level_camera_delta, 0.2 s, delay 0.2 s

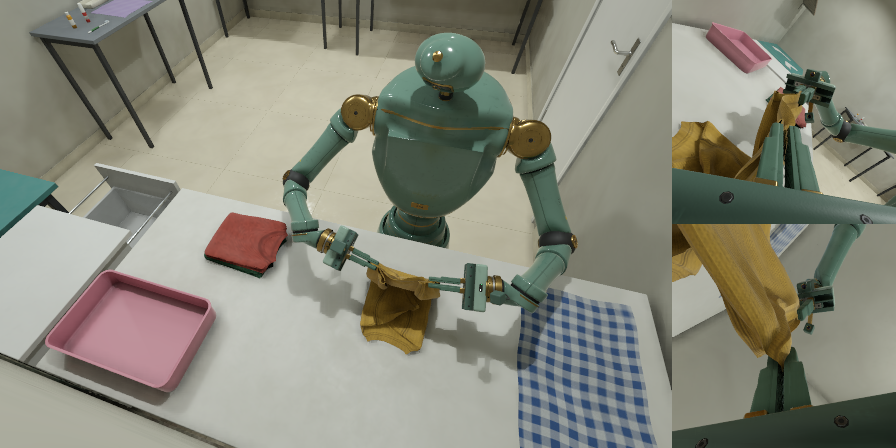R 71 768 479, 87 7 -49, 46 -48 75, 3. L 217 770 424, -97 9 21, 14 -48 86, 4. Base. Camera 964, -3 78 63, 100 3 0

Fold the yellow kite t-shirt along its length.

R520474562470500511497 L520473562470500511496 B500500500
